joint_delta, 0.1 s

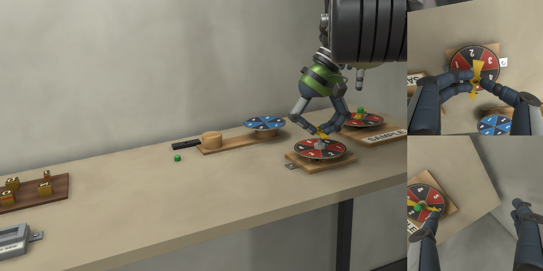R joints -1 28 63 17 -115 27, 623 -187 123, 22 0 -98, 89 -40 20, 126, tips 0 -75 146, 12 74 147, -12 74 147. L joints -36 0 91 -38 -106 -72, 403 68 64, 0 0 -100, 20 98 0, 9, tips 0 16 129, 12 -10 131, -12 -10 130. Torso joints 805. Camera -224 502 352, 90 -25 -35, -30 -95 -9

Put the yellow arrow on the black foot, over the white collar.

R500500499500500500500 L504508480506505498491t500498499i500502499m500501500
